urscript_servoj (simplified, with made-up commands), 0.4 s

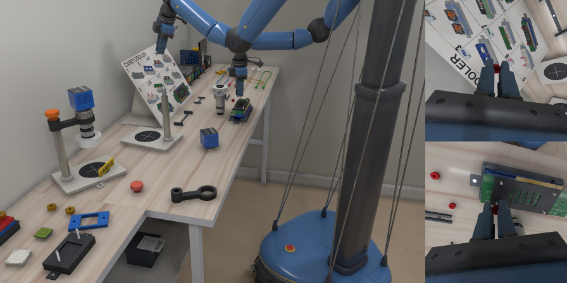R joints -48 29 59 0 -88 -14, 432 174 83, 0 0 -100, -88 47 0, 12. L joints 25 30 93 0 -103 55, 600 461 286, 31 15 -94, -94 18 -28, 13. Torso joints 839. Base. Camera -806 1163 646, 74 -50 -45, -57 -82 -2
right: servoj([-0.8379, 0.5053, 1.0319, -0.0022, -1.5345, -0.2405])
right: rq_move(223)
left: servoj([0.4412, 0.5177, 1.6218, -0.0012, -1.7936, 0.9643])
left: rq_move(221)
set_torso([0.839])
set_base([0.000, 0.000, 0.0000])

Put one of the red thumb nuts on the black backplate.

right: servoj([-0.8376, 0.5108, 1.0011, -0.0022, -1.5097, -0.2398])
right: rq_move(254)
left: rq_move(255)
